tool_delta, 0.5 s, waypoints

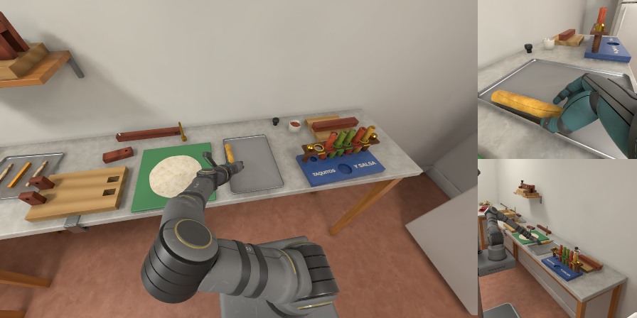R -24 607 483, -16 70 69, 98 1 22, 18, tips 13 18 105, 13 61 105, 5 36 62. Base. Head -10 50. Camera 630, 0 76 64, 100 0 0

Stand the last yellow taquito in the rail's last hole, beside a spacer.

R499500501500499500493t500503500i500493500m500500500 E500500
